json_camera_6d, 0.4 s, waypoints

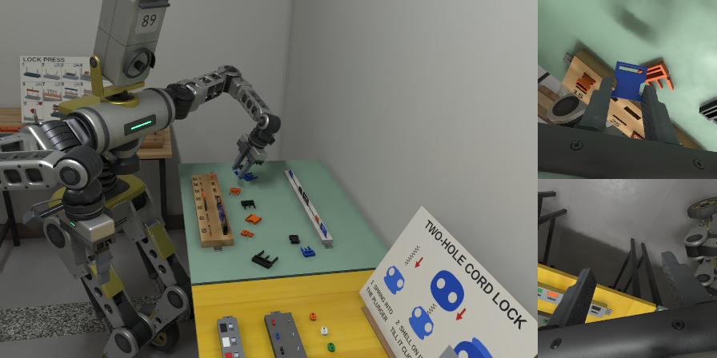R -334 167 877, -7 89 45, -76 -34 56, 70. L -107 -30 1626, -52 74 44, 51 67 -53, 31. Base. Camera 790, 7 -89 -45
{"right": {"position": [-0.334, 0.167, 0.877], "rotation": [-0.650, 0.299, -0.698, -0.756, -0.340, 0.559], "gripper": 0.070}, "left": {"position": [-0.107, -0.030, 1.626], "rotation": [0.686, 0.052, 0.725, 0.512, 0.673, -0.533], "gripper": 0.031}, "base": [0.000, 0.000, 0.000]}

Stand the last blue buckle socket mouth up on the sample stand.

{"right": {"position": [-0.334, 0.167, 0.877], "rotation": [-0.650, 0.299, -0.698, -0.757, -0.340, 0.559], "gripper": 0.070}, "left": {"position": [-0.165, -0.016, 1.571], "rotation": [0.633, 0.600, 0.488, 0.243, 0.445, -0.862], "gripper": 0.000}, "base": [0.000, 0.000, 0.000]}
